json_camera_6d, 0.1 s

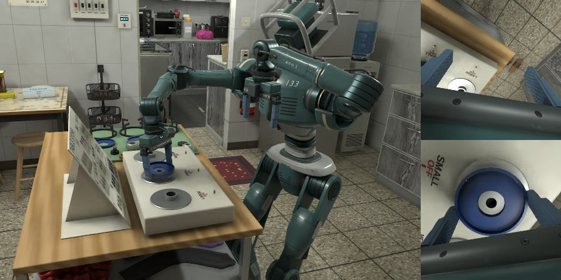R -174 91 1256, 8 95 30, -51 29 -81, 103. L 152 -67 1152, -4 93 35, 62 30 -73, 110. Base. Camera 632, 4 -94 -35
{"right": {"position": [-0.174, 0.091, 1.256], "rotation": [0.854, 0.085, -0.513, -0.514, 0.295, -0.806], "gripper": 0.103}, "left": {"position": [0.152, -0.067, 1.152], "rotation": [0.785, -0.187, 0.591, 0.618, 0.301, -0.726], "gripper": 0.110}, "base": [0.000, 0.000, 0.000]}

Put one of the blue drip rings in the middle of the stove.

{"right": {"position": [-0.174, 0.096, 1.258], "rotation": [0.854, 0.085, -0.513, -0.514, 0.295, -0.806], "gripper": 0.094}, "left": {"position": [0.152, -0.067, 1.153], "rotation": [0.785, -0.187, 0.590, 0.618, 0.301, -0.726], "gripper": 0.110}, "base": [0.000, 0.000, 0.000]}
